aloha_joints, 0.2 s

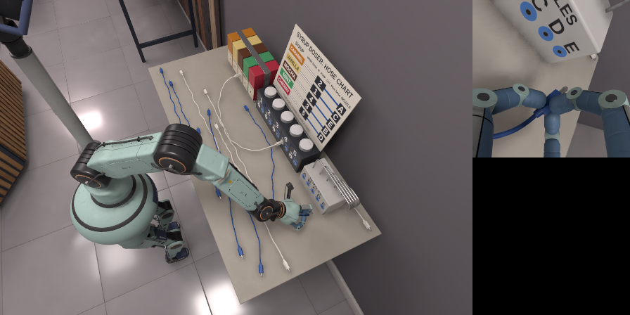R joints 36 48 93 -54 -22 98, 615 -375 81, 74 -20 -65, 10 -91 39, 9, tips 0 -15 132, 6 3 128, -13 9 133. Torso joints 318. Base. Camera 246 -564 1086, 20 45 -87, 91 -40 -1
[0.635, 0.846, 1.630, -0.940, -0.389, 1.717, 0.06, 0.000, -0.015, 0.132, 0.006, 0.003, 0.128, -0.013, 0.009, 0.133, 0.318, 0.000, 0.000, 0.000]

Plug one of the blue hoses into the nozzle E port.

[0.663, 0.888, 1.520, -1.382, -0.444, 2.026, 0.00, 0.000, -0.005, 0.125, 0.004, 0.002, 0.127, -0.001, -0.003, 0.122, 0.318, 0.000, 0.000, 0.000]
